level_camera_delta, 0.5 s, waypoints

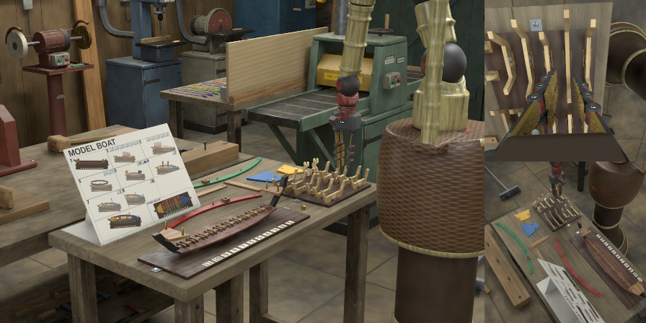R 359 737 2395, -1 100 0, 78 0 -63, 26. Camera 828, 0 29 96, 100 0 0

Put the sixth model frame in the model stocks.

R522537517501500499500
